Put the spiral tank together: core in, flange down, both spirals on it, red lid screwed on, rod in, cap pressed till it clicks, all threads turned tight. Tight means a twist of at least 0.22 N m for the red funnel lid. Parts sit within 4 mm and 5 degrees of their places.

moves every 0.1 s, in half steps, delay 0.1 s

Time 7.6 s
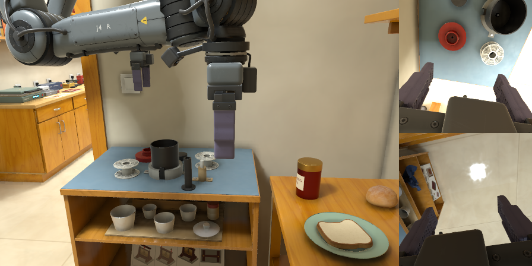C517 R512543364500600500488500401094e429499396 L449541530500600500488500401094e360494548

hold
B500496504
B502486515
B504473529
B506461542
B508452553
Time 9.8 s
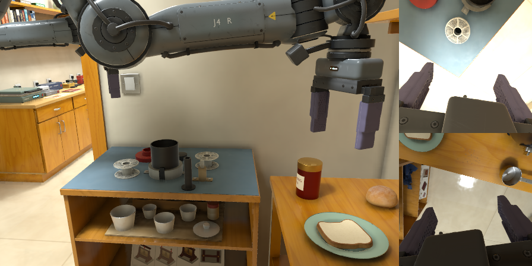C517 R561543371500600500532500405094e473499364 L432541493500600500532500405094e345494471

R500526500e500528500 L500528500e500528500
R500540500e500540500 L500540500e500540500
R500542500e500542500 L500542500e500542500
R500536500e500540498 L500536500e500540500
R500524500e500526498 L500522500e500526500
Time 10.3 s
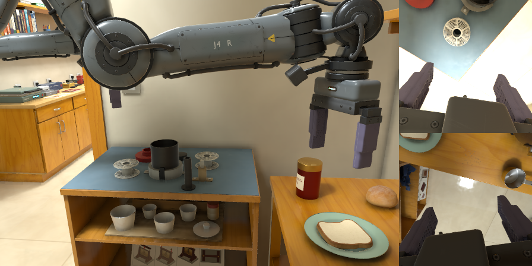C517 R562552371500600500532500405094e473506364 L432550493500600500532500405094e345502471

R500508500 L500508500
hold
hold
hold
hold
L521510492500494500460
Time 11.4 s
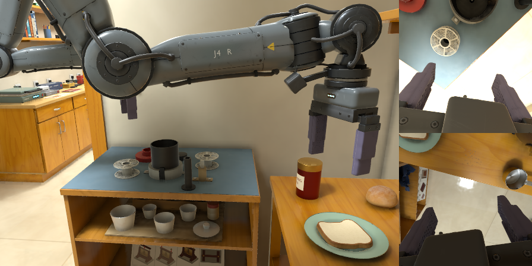C517 R561554371500600500532500405094e473510364 L446559488499600500545501411081e357512479

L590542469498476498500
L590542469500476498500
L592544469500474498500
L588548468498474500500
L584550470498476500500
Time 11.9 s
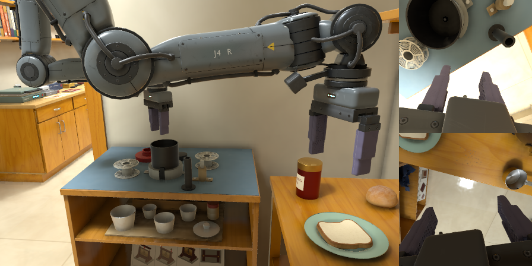C517 R561554371500600500532500405094e473510364 L472571479500600501565501424046e382519483

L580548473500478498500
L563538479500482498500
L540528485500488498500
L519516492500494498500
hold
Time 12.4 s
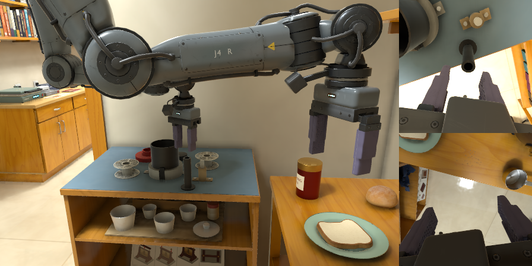C517 R562554371500600500532500405094e473510364 L490583473500600500578501437046e401519479

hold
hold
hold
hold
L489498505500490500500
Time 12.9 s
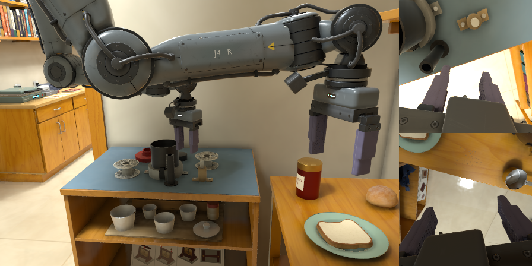C517 R561554371500600500532500405094e473510364 L491583473500600500579500438046e401519479

L476498511500480500500
L464498518500472502500
L459496521498466500500
L457498523500464500500
L457502521500464500500
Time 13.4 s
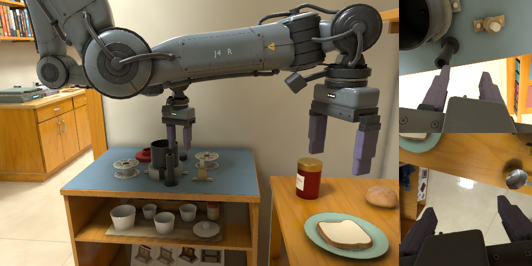C517 R562554371500600500532500405094e473510364 L484582476500600500590500455046e395520479

L468502518500472500500
L476502511500480500500
L489502507
hold
hold
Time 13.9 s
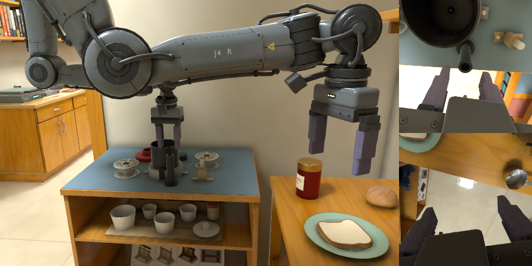C517 R561554371500600500532500405094e473510364 L476583480501600500597499477046e387520480

hold
L500524500
L500550500
L500564498500498500500
L500564500
